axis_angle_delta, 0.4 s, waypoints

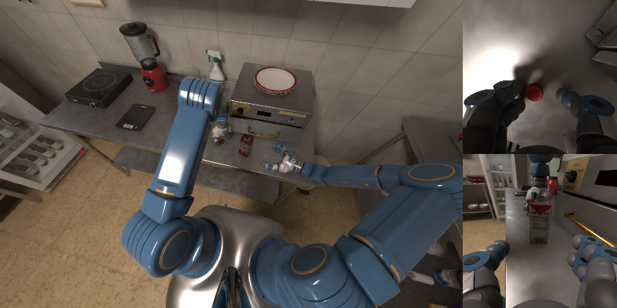R 463 -75 92, 34 92 -21, 94 -35 0, 82, tips 0 -53 116, 15 52 118, -15 52 118. L 555 194 25, 0 0 -100, 65 -76 0, 43, tips 0 33 116, 15 -32 117, -15 -32 117. Camera 47 17 729, 51 13 -85, 25 -97 0

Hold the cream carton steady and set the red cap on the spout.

right position: 0.0 0.0 0.0; gripper: 8.3; thumb: 0.0 0.0 0.0; index: 0.0 0.1 0.0; middle: 0.0 0.1 0.0
left position: 0.0 0.0 -0.4; rotation: -0.13 -0.99 0.08 0.2; gripper: 4.3; thumb: 0.0 0.0 0.0; index: 0.0 0.0 0.0; middle: 0.0 0.0 0.0
